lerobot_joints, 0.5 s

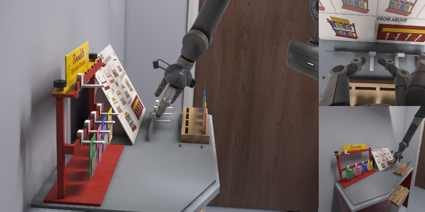R joints 71 54 21 111 -33 -1 76, 464 -411 82, 41 -10 -91, -23 -97 0, 32, tips 0 -28 176, 30 124 157, 0 27 178, -30 125 157. Torso joints 923. Base. Camera 775 1270 564, -17 -95 -27, -99 17 4
{"j1.pos": 71.3, "j2.pos": 54.5, "j3.pos": 21.5, "j4.pos": 111.2, "j5.pos": -32.9, "j6.pos": -1.3, "j7.pos": 76.0, "grip.pos": 21, "thumb_x.pos": 0.0, "thumb_y.pos": -28.5, "thumb_z.pos": 176.4, "index_x.pos": 30.3, "index_y.pos": 124.3, "index_z.pos": 157.2, "middle_x.pos": 0.0, "middle_y.pos": 26.8, "middle_z.pos": 177.8, "ring_x.pos": -30.3, "ring_y.pos": 125.0, "ring_z.pos": 156.7, "t1.pos": 922.8, "forward.pos": 0.0, "left.pos": 0.0, "turn_left.pos": 0.0}

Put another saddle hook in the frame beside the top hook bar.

{"j1.pos": 70.8, "j2.pos": 55.3, "j3.pos": 20.8, "j4.pos": 110.4, "j5.pos": -32.6, "j6.pos": -1.8, "j7.pos": 75.9, "grip.pos": 21, "thumb_x.pos": 0.0, "thumb_y.pos": -28.6, "thumb_z.pos": 176.3, "index_x.pos": 30.3, "index_y.pos": 124.4, "index_z.pos": 157.2, "middle_x.pos": 0.0, "middle_y.pos": 26.9, "middle_z.pos": 177.7, "ring_x.pos": -30.3, "ring_y.pos": 125.5, "ring_z.pos": 156.3, "t1.pos": 922.8, "forward.pos": 0.1, "left.pos": 0.0, "turn_left.pos": 0.0}
